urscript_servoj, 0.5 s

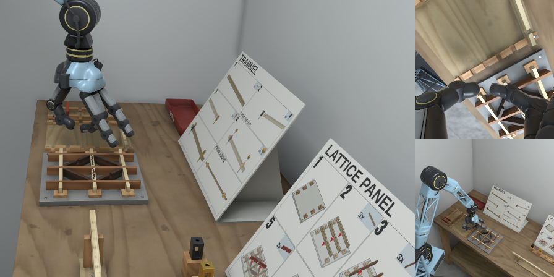R joints 15 22 -8 128 7 30 22, 515 -186 57, 0 1 -100, 63 -78 -1, 16, tips 0 -21 158, 30 125 157, 0 18 160, -30 116 164. Torso joints 491. Camera 115 -1386 569, 51 78 -38, 86 -50 11
servoj([0.2630, 0.3925, -0.1455, 2.2401, 0.1216, 0.5195, 0.3855])
rq_move(228)
set_thumb([0.000, -0.021, 0.158])
set_index([0.030, 0.125, 0.157])
set_middle([0.000, 0.018, 0.160])
set_ring([-0.030, 0.116, 0.164])
set_torso([0.491])

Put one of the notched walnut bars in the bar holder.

servoj([0.3911, 0.4409, -0.2001, 2.1934, 0.1708, 0.5163, 0.3562])
rq_move(229)
set_middle([0.000, 0.019, 0.160])
set_ring([-0.030, 0.123, 0.159])
